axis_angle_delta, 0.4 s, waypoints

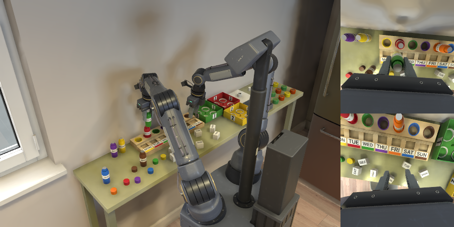R 422 -221 162, 16 2 -99, 12 -99 0, 42. L 565 -31 174, 15 -2 -99, -14 -99 0, 32. Camera -459 908 1053, 58 -62 -53, -74 -67 -2

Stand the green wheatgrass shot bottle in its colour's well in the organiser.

right position: 0.0 0.0 0.0; rotation: 0.11 -0.98 -0.16 0.2
left position: 2.2 -7.2 -3.5; rotation: 0.40 -0.17 0.90 0.9; gripper: 2.9
